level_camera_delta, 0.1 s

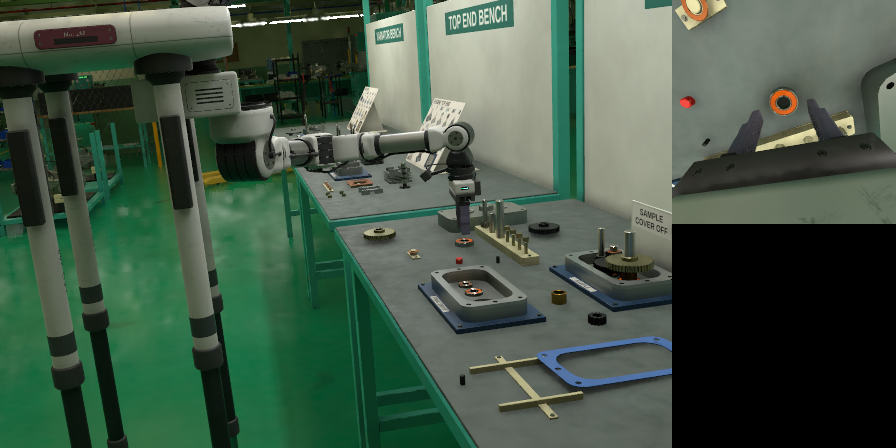R 279 440 1690, 1 100 0, 2 0 100, 63. Base. Camera 1309, -2 23 97, 100 9 0

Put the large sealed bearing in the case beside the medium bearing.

R500504500 B500500500
